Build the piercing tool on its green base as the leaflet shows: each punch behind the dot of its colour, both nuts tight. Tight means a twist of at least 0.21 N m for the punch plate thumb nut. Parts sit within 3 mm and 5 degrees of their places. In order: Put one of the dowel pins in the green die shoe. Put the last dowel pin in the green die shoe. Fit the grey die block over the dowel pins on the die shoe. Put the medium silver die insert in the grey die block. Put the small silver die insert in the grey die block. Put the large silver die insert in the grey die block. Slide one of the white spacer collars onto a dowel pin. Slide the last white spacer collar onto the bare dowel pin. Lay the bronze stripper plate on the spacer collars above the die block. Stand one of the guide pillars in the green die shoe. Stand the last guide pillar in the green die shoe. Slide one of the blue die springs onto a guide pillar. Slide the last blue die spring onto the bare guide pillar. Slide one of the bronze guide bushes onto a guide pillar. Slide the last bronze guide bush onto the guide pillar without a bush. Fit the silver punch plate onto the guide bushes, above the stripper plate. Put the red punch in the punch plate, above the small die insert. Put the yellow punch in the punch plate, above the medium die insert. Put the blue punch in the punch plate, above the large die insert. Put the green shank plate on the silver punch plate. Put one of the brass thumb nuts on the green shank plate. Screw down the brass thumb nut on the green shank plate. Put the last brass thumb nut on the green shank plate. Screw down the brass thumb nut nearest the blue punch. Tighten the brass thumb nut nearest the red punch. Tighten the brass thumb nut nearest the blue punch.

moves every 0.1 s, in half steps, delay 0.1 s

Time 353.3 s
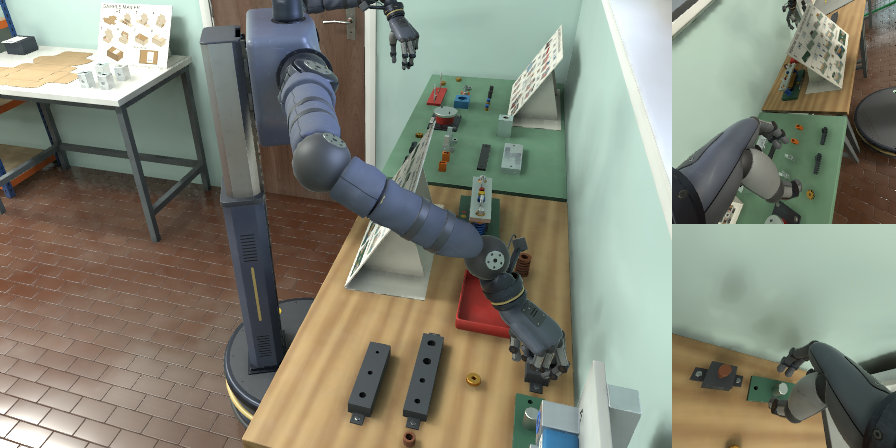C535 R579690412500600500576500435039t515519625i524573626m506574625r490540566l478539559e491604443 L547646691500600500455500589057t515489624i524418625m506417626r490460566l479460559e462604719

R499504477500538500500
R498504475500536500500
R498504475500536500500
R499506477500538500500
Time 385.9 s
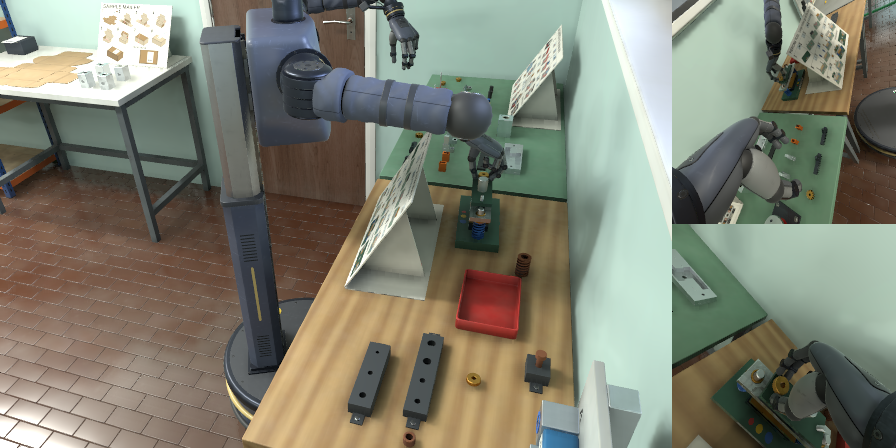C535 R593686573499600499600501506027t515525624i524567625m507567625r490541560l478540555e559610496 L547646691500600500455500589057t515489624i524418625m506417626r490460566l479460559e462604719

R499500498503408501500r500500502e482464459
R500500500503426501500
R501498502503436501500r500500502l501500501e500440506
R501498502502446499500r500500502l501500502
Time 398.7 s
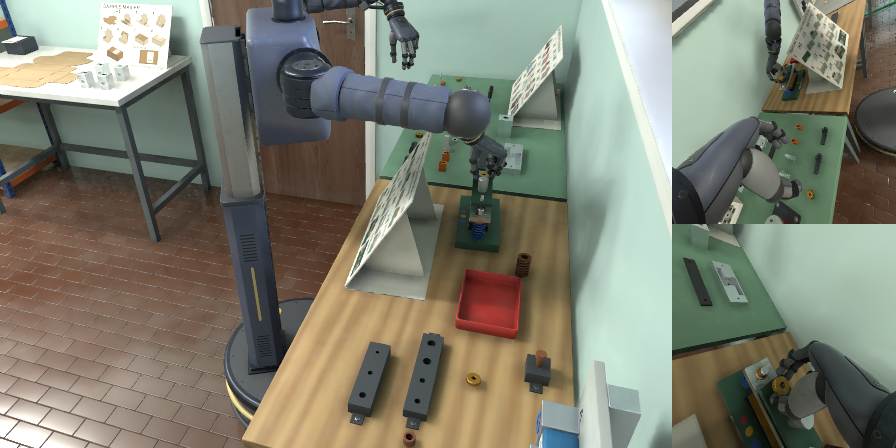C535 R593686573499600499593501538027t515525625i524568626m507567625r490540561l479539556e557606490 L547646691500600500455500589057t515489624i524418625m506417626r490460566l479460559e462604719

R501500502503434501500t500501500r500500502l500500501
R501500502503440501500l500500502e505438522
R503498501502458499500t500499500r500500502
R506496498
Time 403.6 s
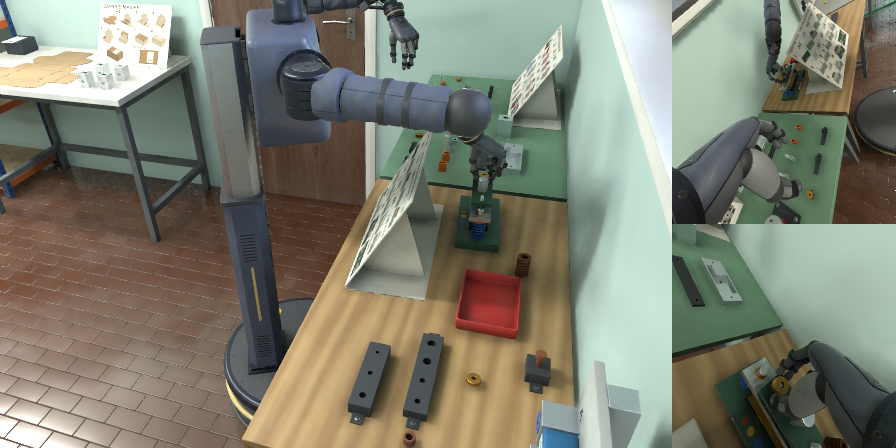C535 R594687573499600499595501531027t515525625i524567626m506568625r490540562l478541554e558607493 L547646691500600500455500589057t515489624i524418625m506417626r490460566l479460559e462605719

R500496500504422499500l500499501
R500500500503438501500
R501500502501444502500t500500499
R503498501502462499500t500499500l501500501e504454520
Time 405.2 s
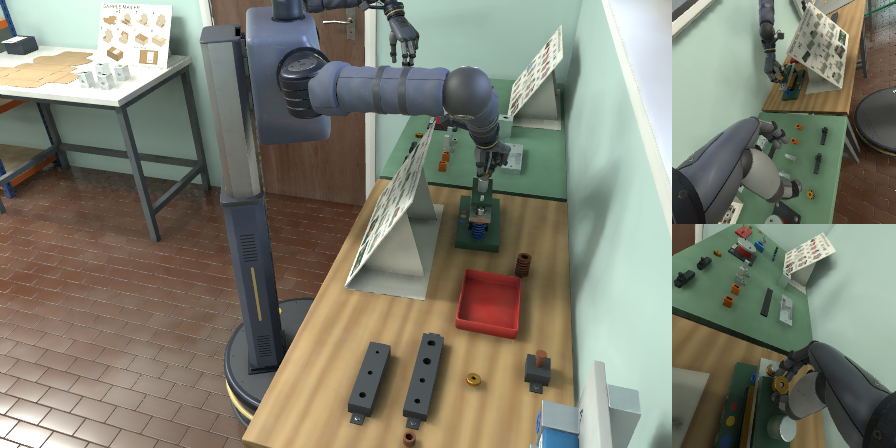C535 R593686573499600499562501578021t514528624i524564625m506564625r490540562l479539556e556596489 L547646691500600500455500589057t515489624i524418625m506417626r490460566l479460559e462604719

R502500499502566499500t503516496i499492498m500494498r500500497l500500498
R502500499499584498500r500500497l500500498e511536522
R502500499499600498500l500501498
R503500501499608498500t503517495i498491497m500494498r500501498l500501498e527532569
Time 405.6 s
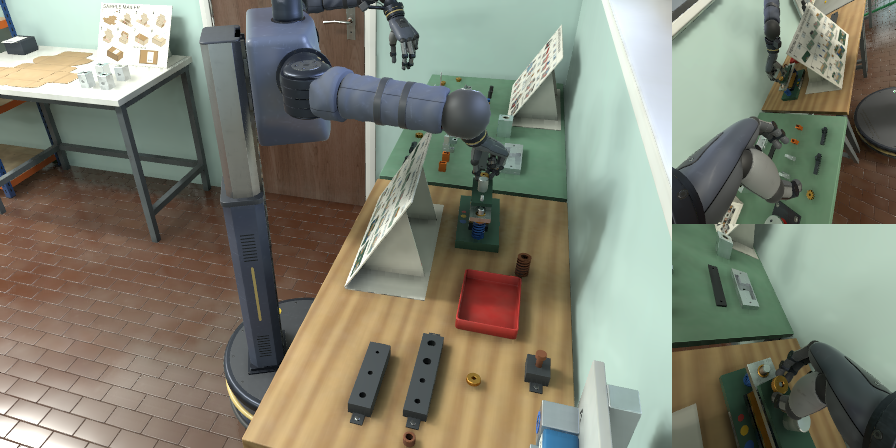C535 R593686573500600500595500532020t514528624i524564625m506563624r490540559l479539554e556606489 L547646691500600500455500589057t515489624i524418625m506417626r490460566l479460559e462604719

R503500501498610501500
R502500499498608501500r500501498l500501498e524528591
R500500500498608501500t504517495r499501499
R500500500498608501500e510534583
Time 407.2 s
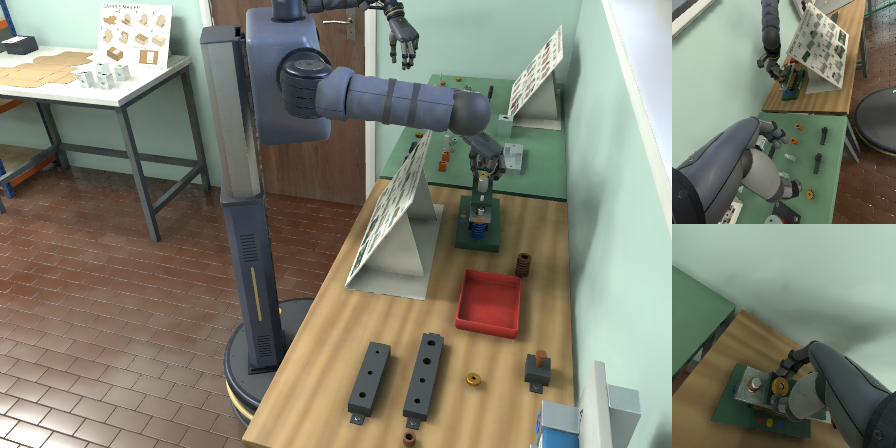C535 R594686573500600499594500465027t514524624i523566625m506566625r491541558l478541552e562614508 L547646691500600500455500589057t515489624i524418625m506417626r490460566l479460559e462604719

R498500501502392499500t500502500
R498500501502392499500e474464427
R499500498503398501500 Le500502500
R500498500503416501500
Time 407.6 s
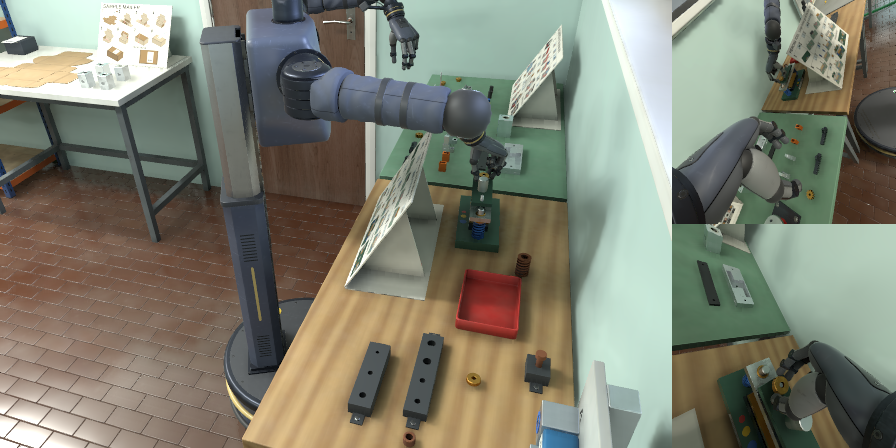C535 R593687573500600499590501544026t514525624i523567625m506566625r491540559l478540553e557607491 L547646691500600500455500589057t515489624i524418625m506417626r490460566l479460559e462605719

R501498502503434501500
R498502501501440502500e503444516
R503498501502456499500r499500502l501500502
R504496501501480497500i500501500m500501500
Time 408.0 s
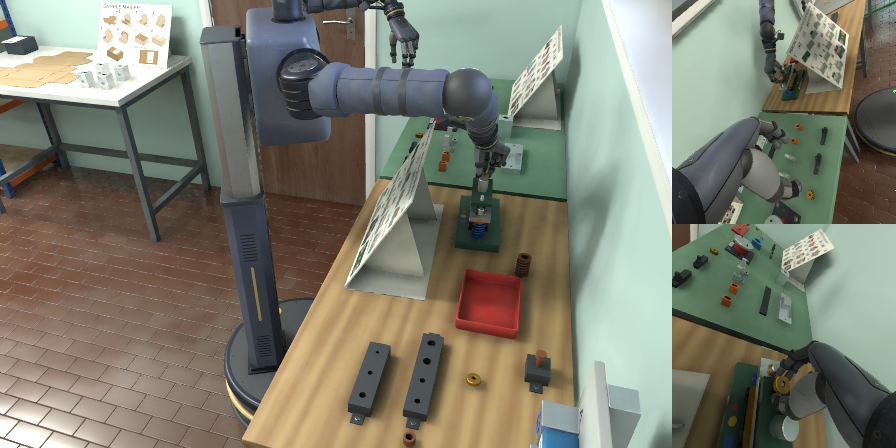C535 R593686573499600499557501582026t514526624i523567625m506567625r491540559l478540553e556596489 L547646691500600500455500589057t515489624i524418625m506417626r490460566l479460559e462604719

Rt501500500
Rr500500502l500500502
Rt501501500i500496500m501496501r500500506l500499505
Rr500500505
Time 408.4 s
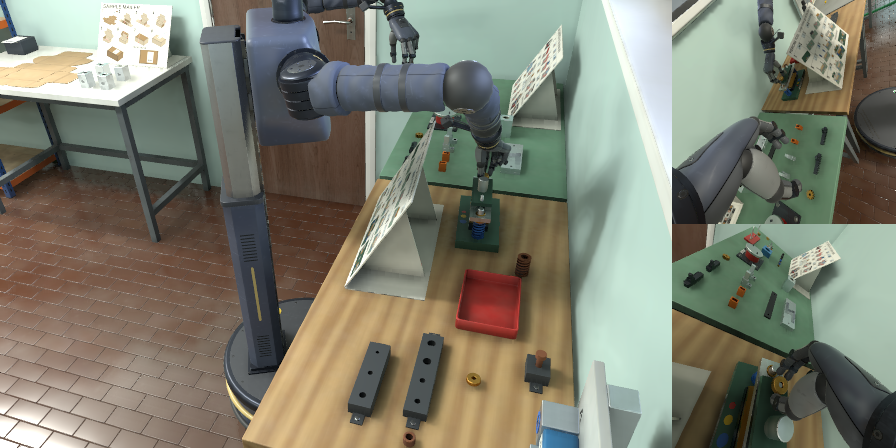C535 R594686573500600500553500585028t515525625i523567625m506567625r490540561l479540556e556593491 L547646691500600500455500589057t515489624i524418625m506417626r490460566l479460559e462604719

R500500500i500495500m500496500
Rt500505499i500499500m500499499
Rt501512497i500497499m500497498r500500498l501500498
Rt501518495i499495498m500495497r500500497
R498500501501514502500t501518495i499493497m499494497l501500497
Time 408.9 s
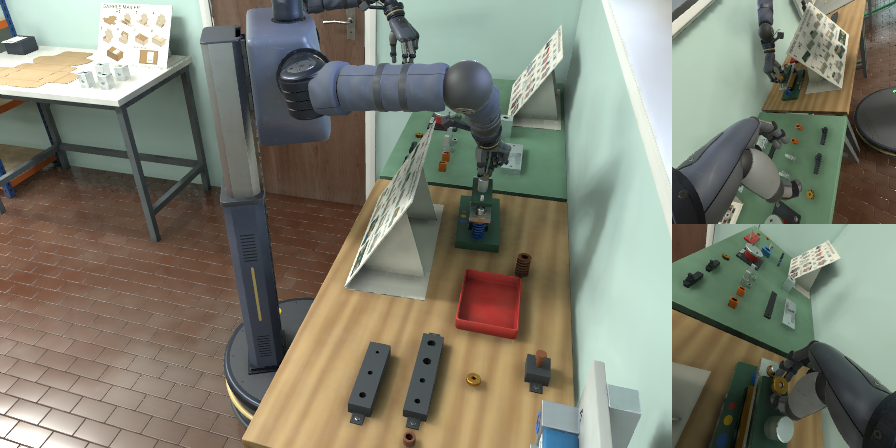C535 R594686573500600500553500585023t515526624i524564625m506564625r490540565l479539559e556594491 L547646691500600500455500589057t515489624i524418625m506417626r490460566l479460559e462604719

R498500501501538502500i499492498m499493498r500500497l501500497
R500500500500554500500i499492498r500500497
R502498499499562498500t504516496m500493498l500500498
R502500499499578498500r500500497l500500498
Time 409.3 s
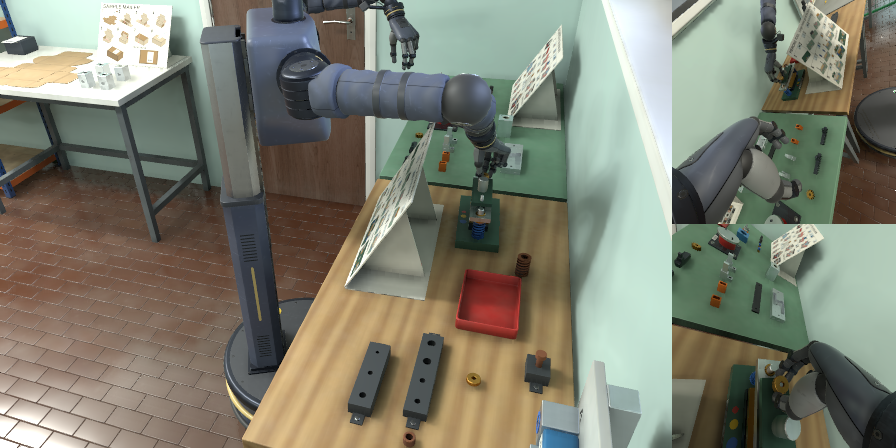C535 R593686573499600500572501570020t513528624i524563625m506563625r490540561l479539555e556600488 L547646691500600500455500589057t515489624i524418625m506417626r490460566l479460559e462604719

R503500501500596500500e519534540
R503500501500606500500r500501497l500501498 Le500498500
R502498499497608499500
R502500499497610499500
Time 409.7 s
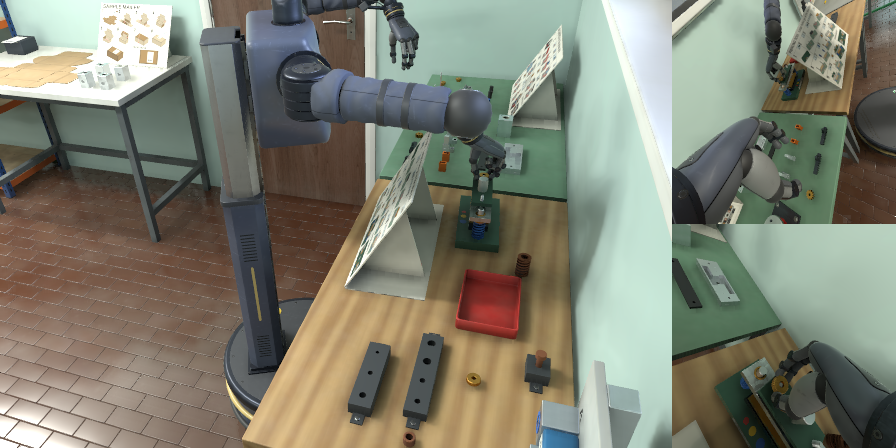C535 R593686573499600501600501509020t514528624i524563625m506563625r490540559l479539553e559608495 L547646691500600500455500589057t515489624i524418625m506417626r490460566l479460559e462605719

R502500499498610501500t503517495r499501499l500501499
R500498500498608501500e512532582
R500500500498602501500
R500500500498566501500r500501499l500501499
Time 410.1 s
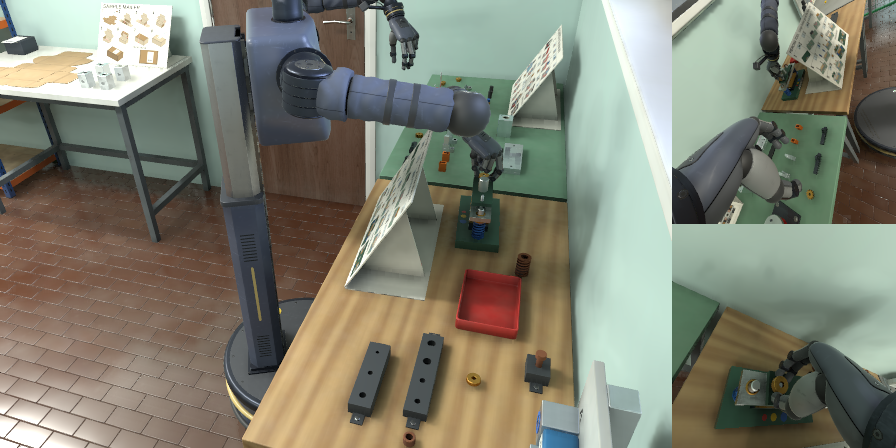C535 R594686573500600501574500433020t514528624i524563625m506563625r490542557l478541552e563616513 L547646691500600500455500589057t515489624i524418625m506417626r490460566l479460559e462604719

R499498498498526501500
hold
hold
Rt503514496i499494498m500495498
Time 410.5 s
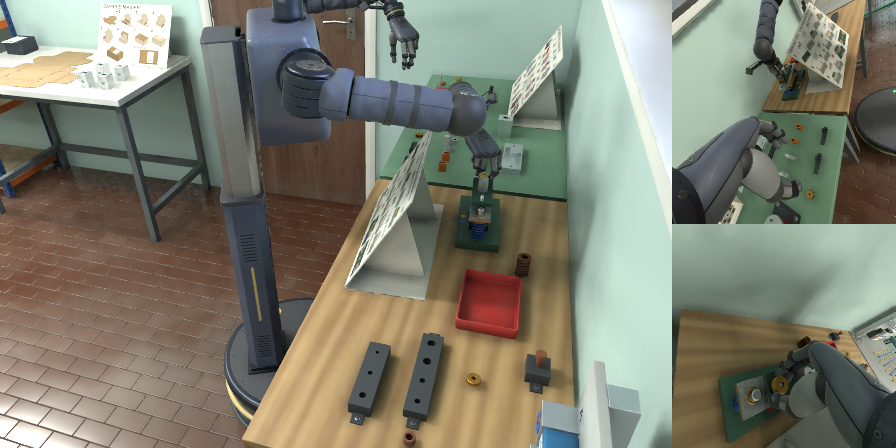C535 R593686573500600500550500414020t514528624i524563625m506563625r490542556l478542551e563619519 L547646691500600500455500589057t515489624i524418625m506417626r490460566l479460559e462604719

Rt501505499i499498499m500498499
Rt500499500i500501500m500501500
Rt500498500i500502500m500502500
Rt500498500i500503500m500503500
R500500500
Rm500502500
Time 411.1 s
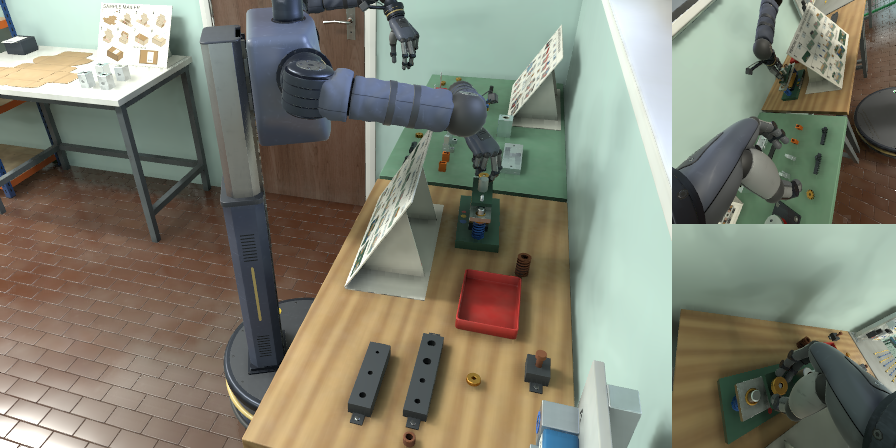C535 R594686572500600499551499414025t514525624i524565625m506565625r490542556l478542551e563619519 L547646691500600500455500589057t515489624i524418625m506417626r490460566l479460559e462604719

hold
R500500500500494500500
R502500499500458500500
R502500499501418502500e498466444
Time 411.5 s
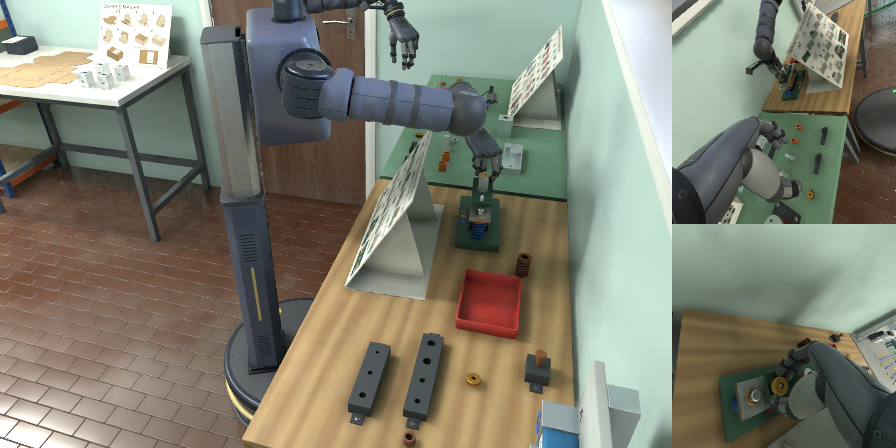C535 R594686572500600499552499415027t514524624i524567625m506567625r490542556l478542551e563619519 L547646691500600500455500589057t515489624i524418625m506417626r490460566l479460559e462604719

R500500500501398502500t500501500r500499502l500499501
R499500498502392499500e486462414
R499500498502392499500t500502500
R498500501501392502500l500500501e475470418
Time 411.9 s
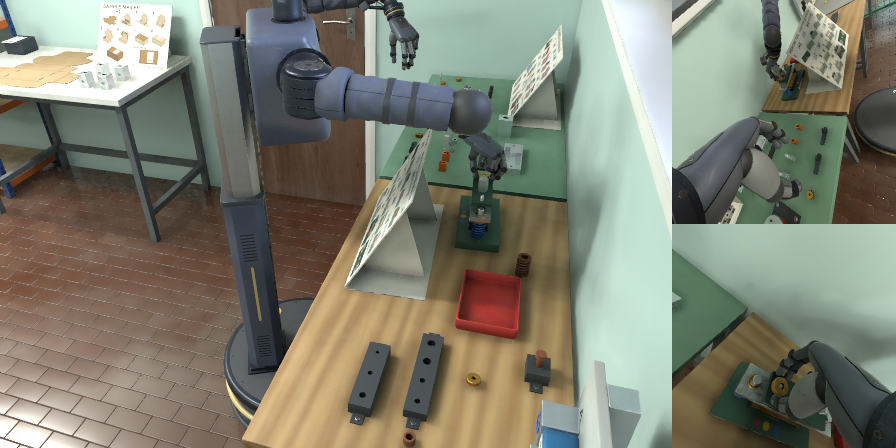C535 R594686572500600499598500479028t514524625i524567625m506567625r490541558l478541552e562612505 L547646691500600500455500589057t515489624i524418625m506417626r490460566l479460559e462604719

R499500503501392502500
R500498500502394499500e476466439
R499498498502410499500
R500498500503430501500
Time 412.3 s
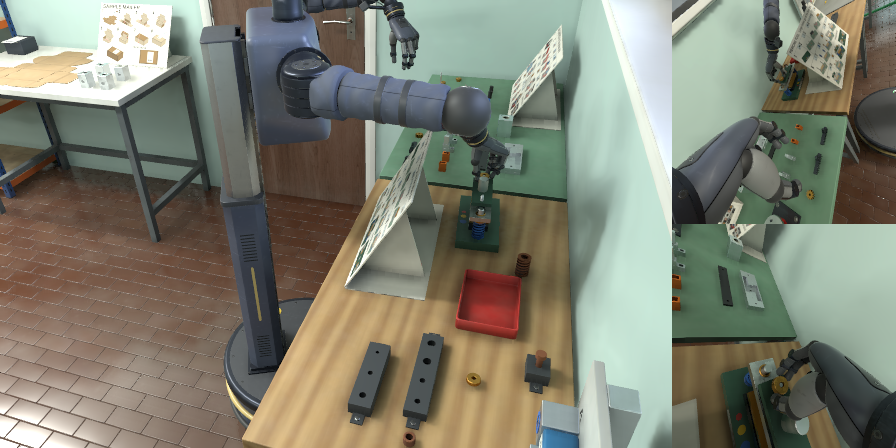C535 R594686573500600498584501555026t514525625i524567625m506567625r490541558l478541553e556605489 L547646691500600500455500589057t515489624i524418625m506417626r490460566l479460559e462604719

R501500502503440501500r500500501l501500501e502442512
R501500502503450501500i500501500m500501500r500500502l501499502
R504496501502472499500t501500500r500499504l501499504
Rr500499504
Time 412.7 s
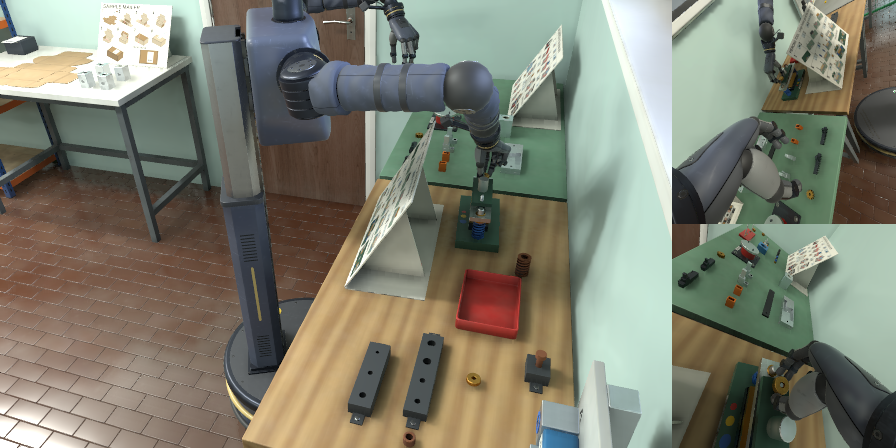C535 R594686573500600500554501584027t514525625i524567625m506567625r490541560l478540554e556594491 L547646691500600500455500589057t515489624i524418625m506417626r490460566l479460559e462604719

Rl500499502
Ri500496500m500496500r500500504l500499503
hold
Ri500496500m500496500
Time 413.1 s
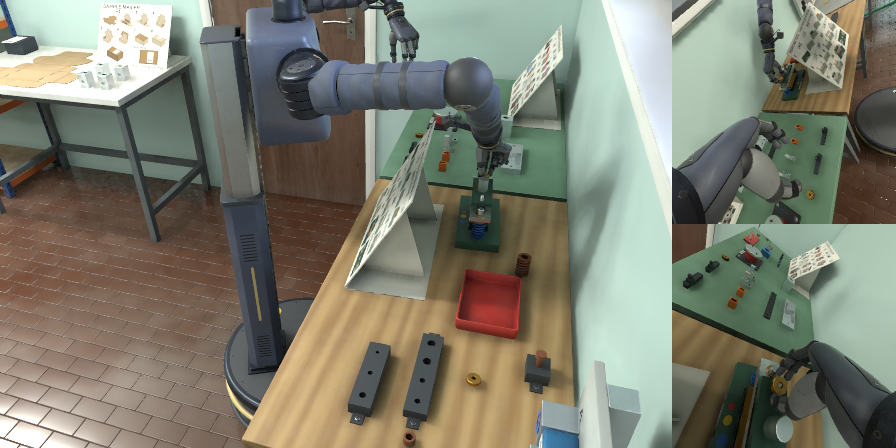C535 R594686573500600500553500585027t515525625i524567625m506567625r490540564l478539557e556592491 L547646691500600500455500589057t515489624i524418625m506417626r490460566l479460559e462604719

Rt500503499i500501500m500501500
Rt501510498i499498499m500498499r500500499l501500499
Rt501516496i499495498m500496498r500500497l501501497
R498502501500506500500t501516496m500495498
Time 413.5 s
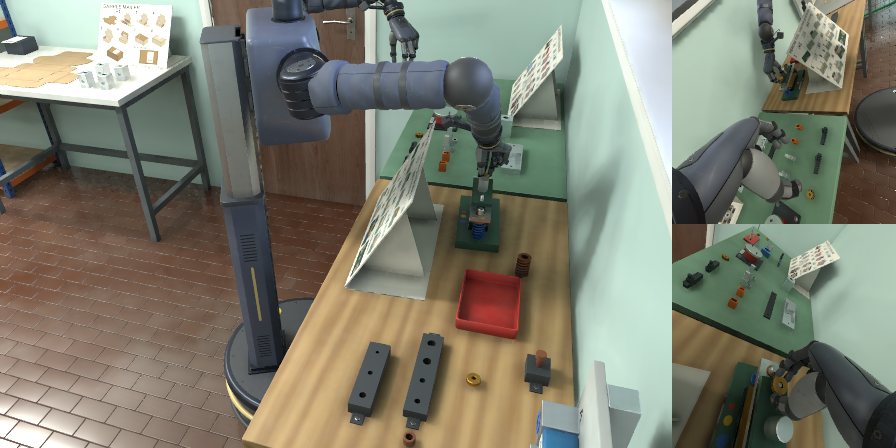C535 R594686573500600500553500585022t515527624i523564625m506564624r490540565l479539559e556592491 L547646691500600500455500589057t515489624i524418625m506417626r490460566l479460559e462604719

R498502501498528501500t501516495i499493498m500495498r500500497
R500500500500550500500t502516496r500500497l500500498
R502500499500558500500m500493498l500500498
R502500499500570500500t504516496r500500497l500501498
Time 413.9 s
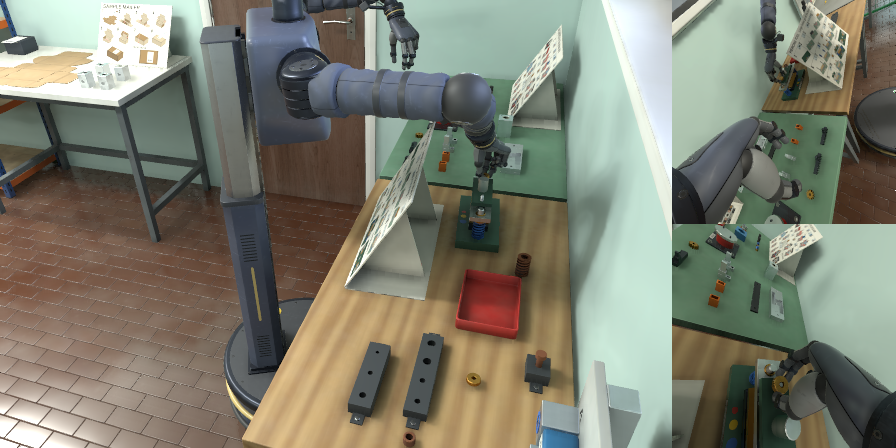C535 R593686573499600500573501569020t514528624i523564625m506564624r490540561l479540555e556598488 L547646691500600500455500589057t515489624i524418625m506417626r490460566l479460559e462604719

R502500499499590498500r500500497l500501498e514540531 Le499500498
R503500501499604498500
R503500501500608500500r500501497l500501498e527532577
R502500499500608500500
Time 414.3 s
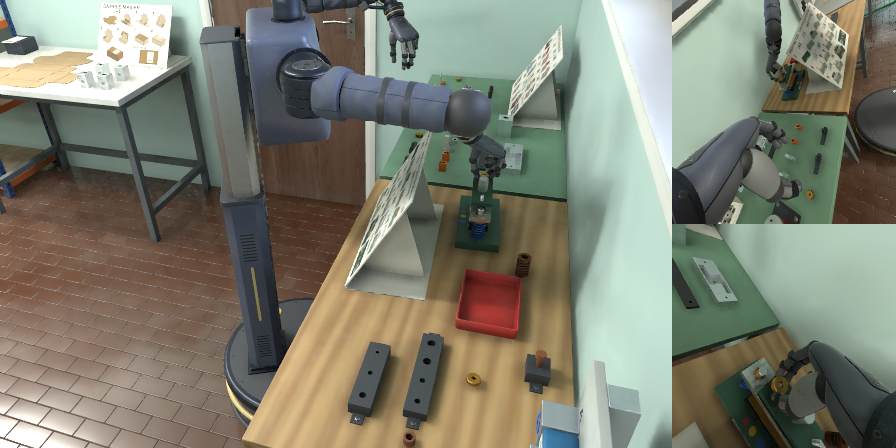C535 R594686573499600500600501506020t515528624i523564625m506563625r490540558l478541553e558608494 L547646691500600500455500589057t515489624i524418625m506417626r490460566l479460559e462604719

R502500499497608499500e522530592
R502500499498610501500
R502500499498608501500r499501499l500500499e509536585
R500500500498584501500t501508498i500497499m500497499r500501500
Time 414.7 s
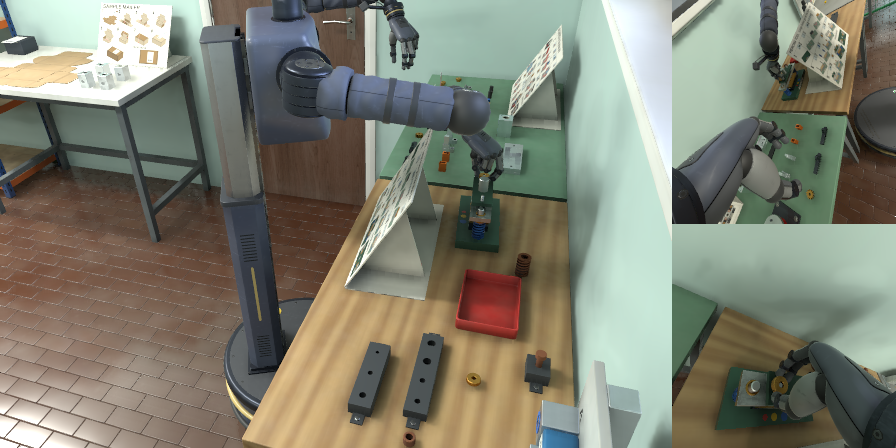C535 R594686573500600501572501431020t514528624i523563625m506563625r490541557l478542552e563615511 L547646691500600500455500589057t515489624i524418625m506417626r490460566l479460559e461603719

R500500500498540501500t501500500i500501500m500499500r500499500l500500501
Rt501498500i500502500m500501500r500499500l500500501
Rt501498500i500502500m500502500
Ri500502500
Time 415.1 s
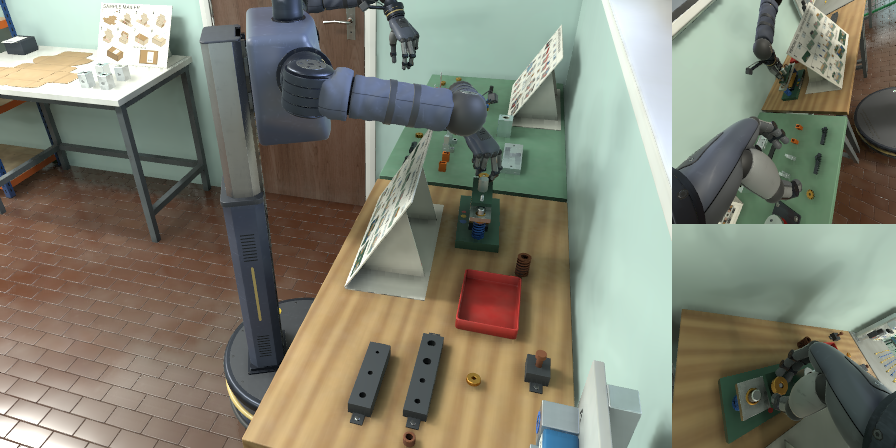C535 R594686572500600500551500414024t514525624i524565625m506564625r490541557l478542552e563618519 L547646691500600500455500589057t515489624i524418625m506417626r490460566l479460559e462604719

R500500500i499500500
R500500500500476500500i500499500
R502500499500434500500i500499500e500470456
R501500497501404502500
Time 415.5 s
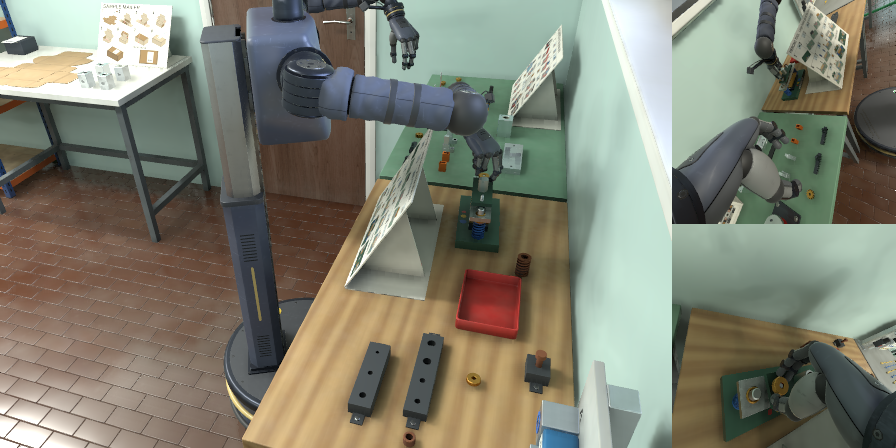C535 R594686573500600500563500422025t514525624i523565625m506565625r490541557l478542552e563618518 L548646691500600500455500589057t515489624i524418625m506417626r490460566l479460559e462604719

R499498498501392502500
R499498498500392500500e483468415
R500500500502392499500
R499500503503392501500e473466418
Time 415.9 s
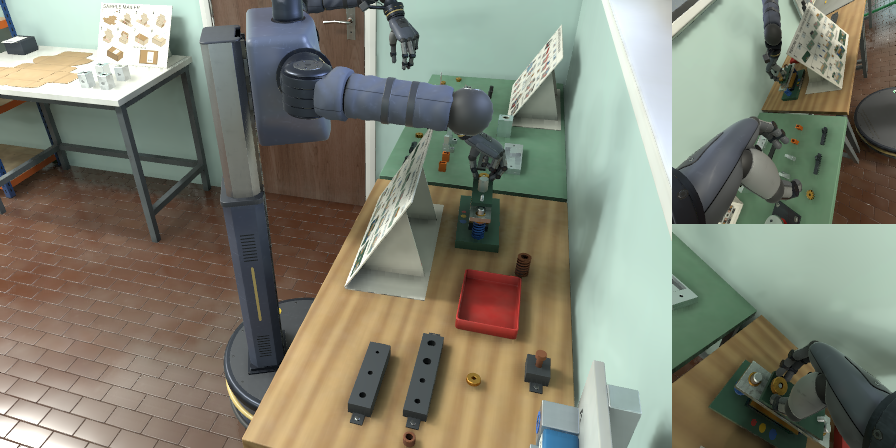C535 R594686573500600499600500491026t515524624i523565625m506566625r490541557l478542552e561610502 L547646691500600500455500589057t515489624i524418625m506417626r490460566l479460559e462604719

R498500501503392501500
R498498501502402499500e479464456
R500498500502422499500
R500500500503436501500
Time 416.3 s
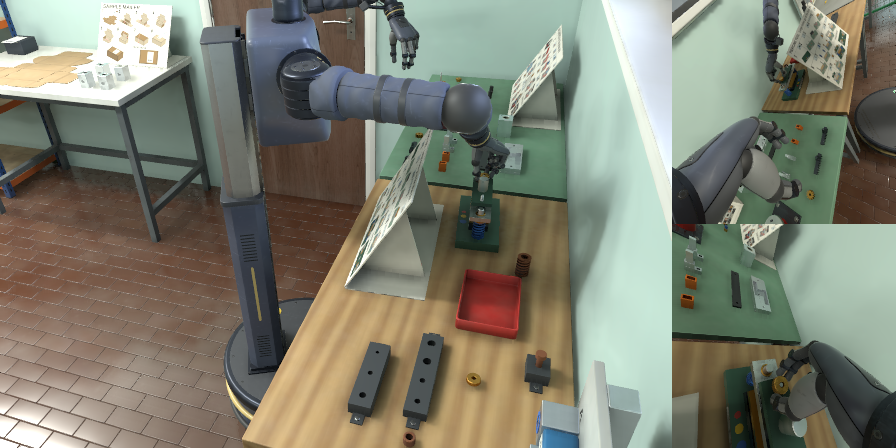C535 R593686573500600499578501562026t515525624i523565625m506566625r490541557l478542552e556603488 L547646691500600500455500589057t515489624i524418625m506417626r490460566l479460559e462604719

R500500500503444501500
R503498501502464499500e504454520
hold
R502498499500498500500
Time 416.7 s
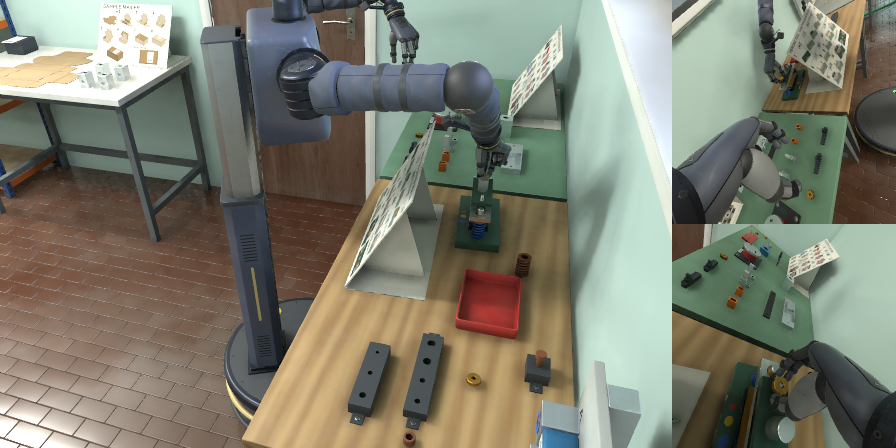C535 R594686573500600500554500584026t515525624i523565625m506566625r490541557l478542552e556594491 L547646691500600500455500589057t515489624i524418625m506417626r490460566l479460559e462604719

Ri500500501m500498500r500499507l501498507
Ri500497501m500496500r500499510l501497508
hold
Rt501506499i500498499m500499499r500501503
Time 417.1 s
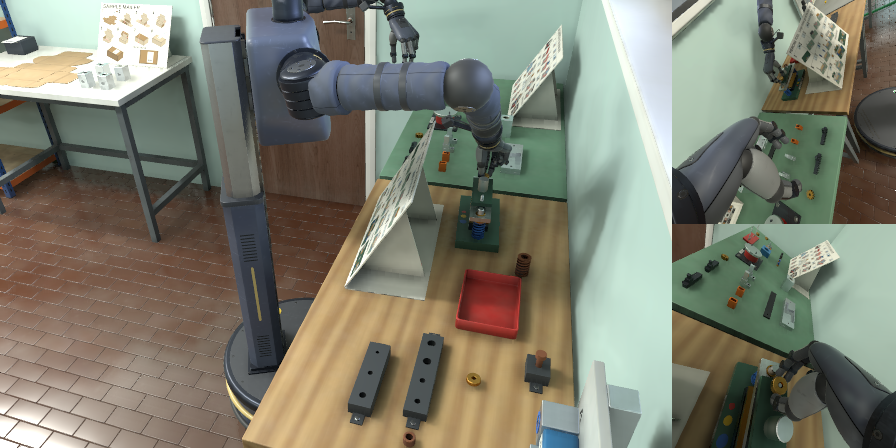C535 R594686573500600500553500585024t515525624i524564626m506563625r490540564l479539559e556593491 L547646691500600500455500589057t515489624i524418625m506417626r490460566l479460559e462604719

Rt501513497i499496498m500497498r500501498l500501498
Rt502519495i499494497m500494497r500500497l501500497
Ri499493498r500500497l501501497
R498500501500518500500r500500497l501501497e497530484
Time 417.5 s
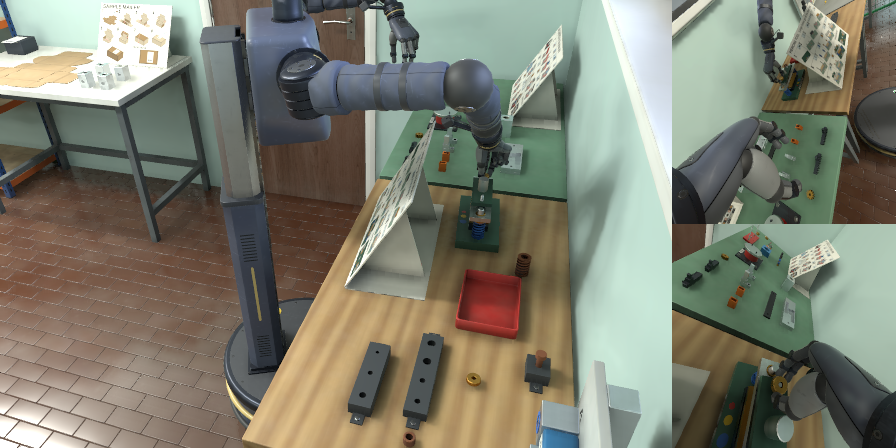C535 R594686573500600500553500584021t515528624i523564625m507563624r490540563l479539557e556593491 L547646691500600500455500589057t515489624i524418625m506417626r490460566l479460559e462604719

R498500501500544500500m499493498r500500497
R500500500500558500500r500500497l500500498
R500500500500568500500t503516496r500500497l500500498e503544503
R502500499500586500500
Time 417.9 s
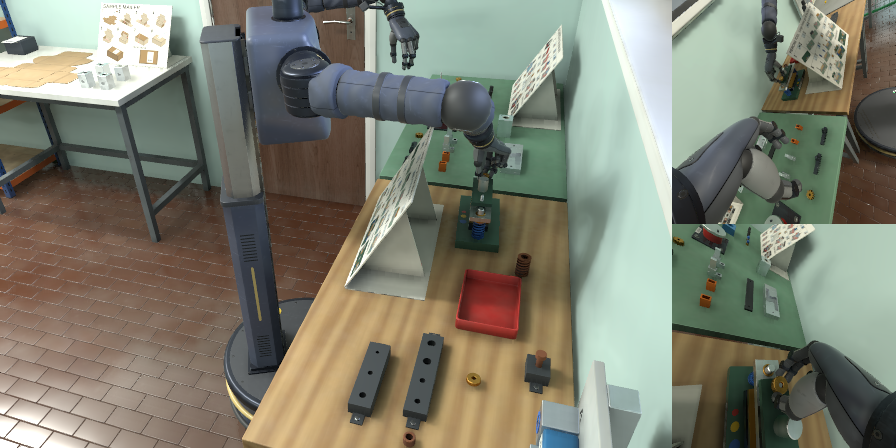C535 R594686573499600500578501563020t514528624i524564625m506563625r490540560l479540555e556601487 L547646691500600500455500589057t515489624i524418625m506417626r490460566l479460559e462603719

R502500499499602498500m500493497r500501497l500501498e521538550
R502500499497608499500 Le500498500
R502500499497608499500e528528586
R500500500500608500500r500501499l500501499
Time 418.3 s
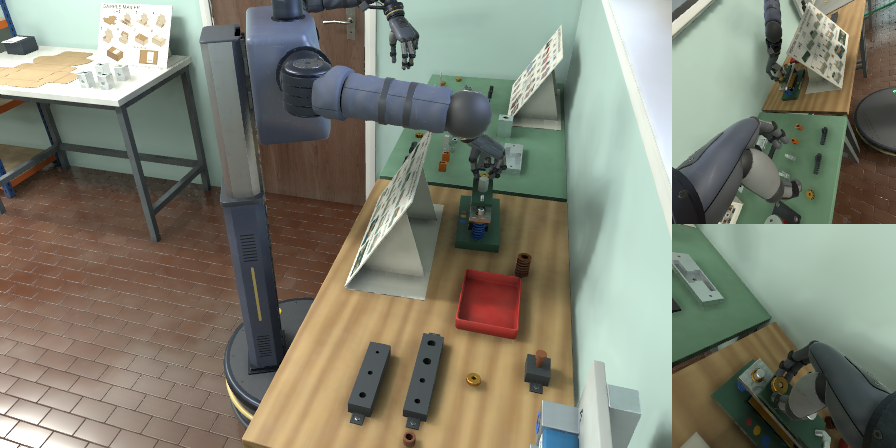C535 R594686573499600500600501492020t514527624i524563625m506562624r490541557l478541552e559609496 L547646691500600500455500589057t515489624i524418625m506417626r490460566l479460559e461603719

R500500500500610500500e517534589
R502500499498610501500
R500498500496596501500m500494498r499501499l500500499
R500498500498554501500e503512541
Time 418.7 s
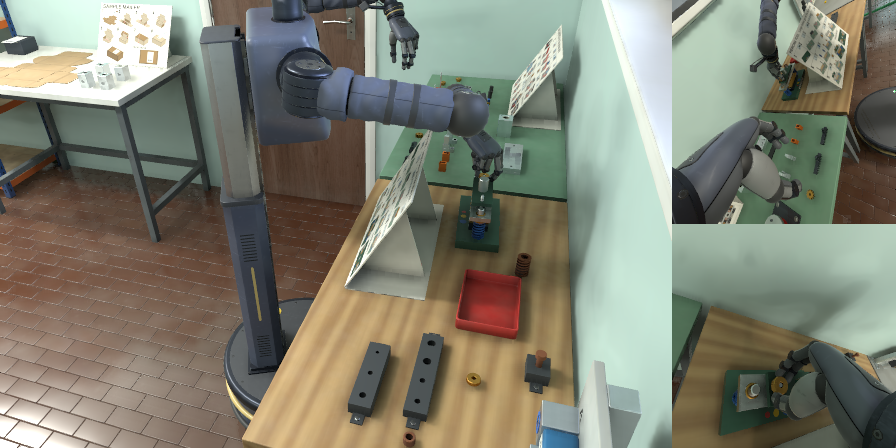C535 R594686572500600501570501428020t514527624i524563625m506562624r490542556l478542551e563617514 L547646691500600500455500589057t515489624i524418625m506417626r490460566l479460559e462604719

hold
hold
hold
Rt503511497i499495498m500495498
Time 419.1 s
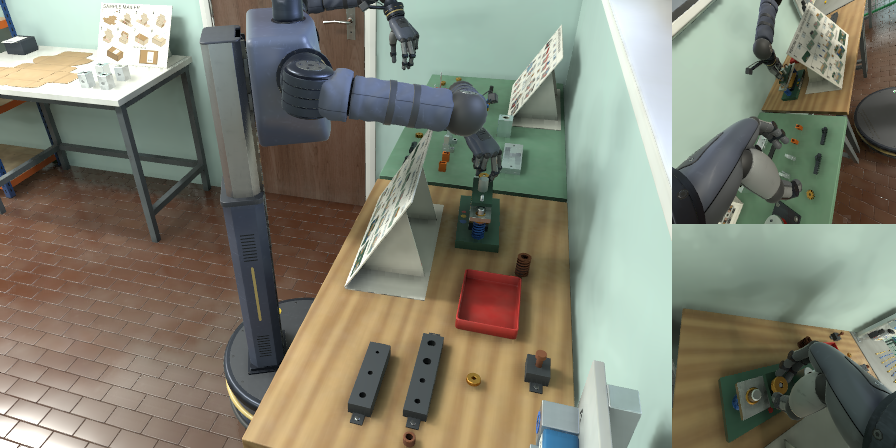C535 R594686573500600500551501414020t514528624i524563625m506563625r490542556l478542551e563618519 L547646691500600500455500589057t515489624i524418625m506417626r490460566l479460559e462604719

Rt501503500i500499500m500499500
Rt500499500i500501500m500501500
Rt500498500i500503500m500503500
Rt500498500i500503500
Rm500502500
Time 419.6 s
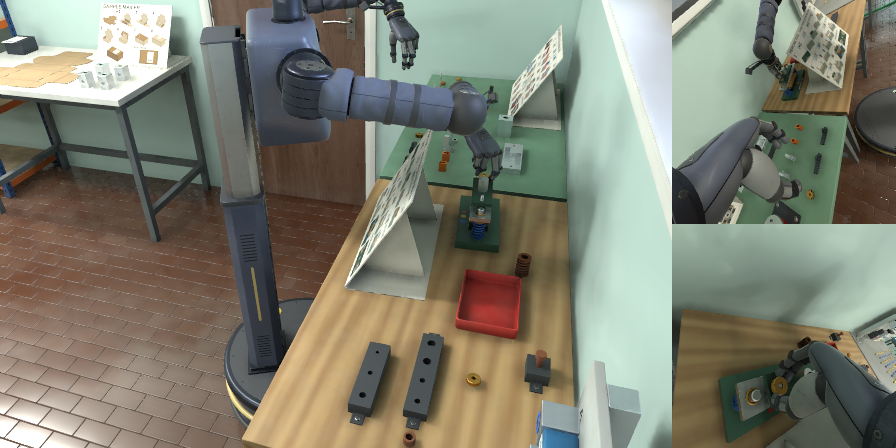C535 R594686572500600500551500414024t513525624i524565625m506564625r490542556l478542551e563618519 L547646691500600500455500589057t515489624i524418625m506417626r490460566l479460559e462604719

hold
hold
R500502500500488500500
R502502499500446500500
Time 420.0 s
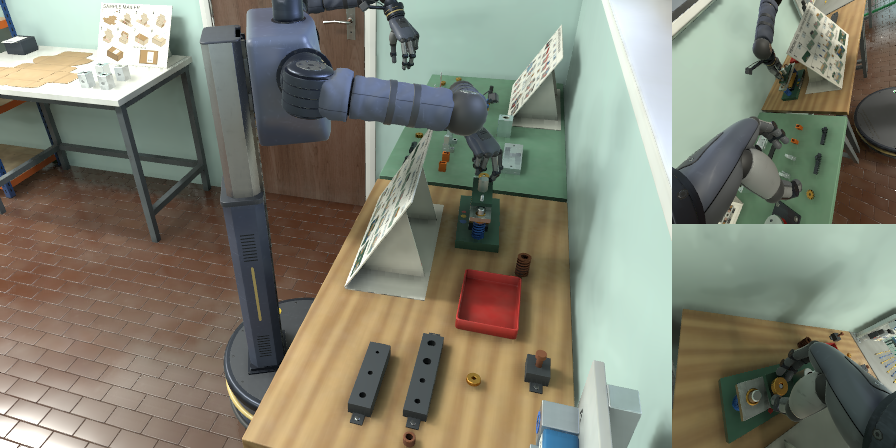C535 R594686573500600500551500414027t513524624i524567625m506566625r490542556l478542551e563618519 L547646691500600500455500589057t515489624i524418625m506417626r490460566l479460559e462604719

R502500499500408500500t501501500m500501500r500500503l501499504
R500498500500394500500r500499503l500499503e491462421
R499498498500392500500t501502500m500501500
R500498500502392499500r500500502l500500502e478468415
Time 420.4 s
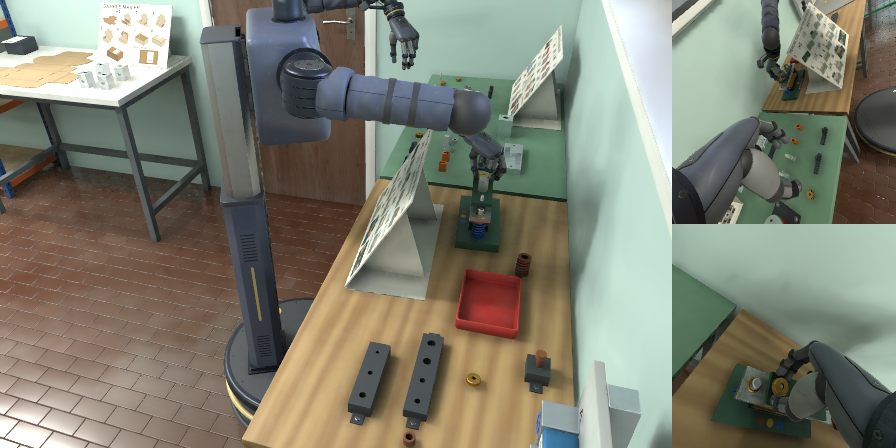C535 R594686573499600499594500465028t514524625i524567625m506567625r490542559l478541554e562613508 L547646691500600500455500589057t515489624i524418625m506417626r490460566l479460559e462604719

R500500500502392499500t501503499r500500502
R500500500502392499500e472468429 Le499500498
R500500500503398501500r500500502
R500498500503418501500t499502500r500499501l501499501
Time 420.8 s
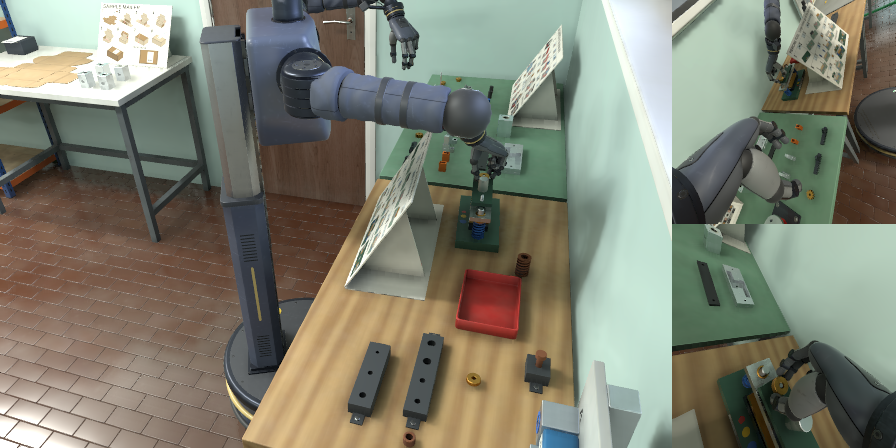C535 R594687573499600499590501544027t516525624i524567625m506567625r490542561l478541555e557606491 L547646691500600500455500589057t515489624i524418625m506417626r490460566l479460559e462604719

R501498502502434499500t499502500r500499501e497460497
R501498502502442499500r500499501e504436518
R503496501502456499500
R504496501502478499500t499501500
